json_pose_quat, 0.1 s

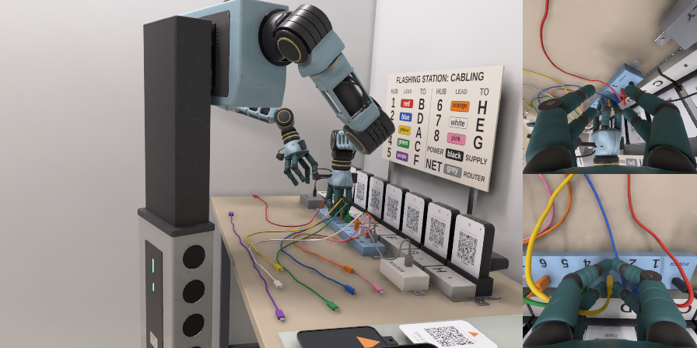R 428 -22 54, -3 -2 -100, 41 91 -3, 0, tips 19 -3 130, 19 8 132, -19 9 130, -19 -10 131. L 424 135 130, 5 -49 -87, 100 10 0, 38, tips 18 27 131, 19 -27 131, -19 -27 131, -19 27 131. Base. Camera -546 -959 407, 58 80 -18, 81 -58 3
{"right": {"position": [0.428, -0.022, 0.054], "rotation": [0.012, -0.209, -0.978, 0.012], "gripper": 0.000, "thumb": [0.019, -0.003, 0.130], "index": [0.019, 0.008, 0.132], "middle": [-0.019, 0.009, 0.130], "ring": [-0.019, -0.010, 0.131]}, "left": {"position": [0.424, 0.135, 0.130], "rotation": [0.189, 0.650, 0.716, -0.171], "gripper": 0.038, "thumb": [0.018, 0.027, 0.131], "index": [0.019, -0.027, 0.131], "middle": [-0.019, -0.027, 0.131], "ring": [-0.019, 0.027, 0.131]}, "base": [0.000, 0.000, 0.000]}

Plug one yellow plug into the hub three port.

{"right": {"position": [0.428, -0.023, 0.051], "rotation": [0.018, -0.208, -0.978, 0.012], "gripper": 0.014, "thumb": [0.019, -0.015, 0.131], "index": [0.019, 0.015, 0.131], "middle": [-0.019, 0.016, 0.131], "ring": [-0.019, -0.015, 0.130]}, "left": {"position": [0.400, 0.161, 0.146], "rotation": [0.157, 0.679, 0.702, -0.143], "ring": [-0.019, 0.028, 0.131]}}
